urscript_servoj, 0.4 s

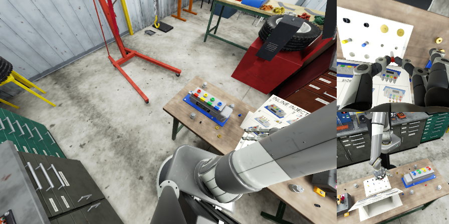R joints 34 22 -14 124 3 44 -149, 362 -300 127, 2 7 -100, 20 98 7, 6, tips 0 -16 175, 30 101 174, 0 13 177, -30 104 173. Torso joints 819. Base. Camera 1 179 820, 46 17 -87, 35 -94 0
servoj([0.5966, 0.3779, -0.2517, 2.1595, 0.0450, 0.7736, -2.5971])
rq_move(245)
set_thumb([0.000, -0.016, 0.175])
set_index([0.030, 0.101, 0.174])
set_middle([0.000, 0.013, 0.177])
set_ring([-0.030, 0.104, 0.173])
set_torso([0.819])
set_base([0.000, 0.000, 0.0000])

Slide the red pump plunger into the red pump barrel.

servoj([0.4019, 0.2500, -0.2238, 2.1883, -0.0496, 0.8664, -2.3465])
rq_move(255)
set_thumb([0.000, -0.009, 0.172])
set_index([0.030, 0.096, 0.176])
set_middle([0.000, 0.000, 0.172])
set_ring([-0.030, 0.099, 0.175])
set_base([0.000, 0.000, 0.0002])
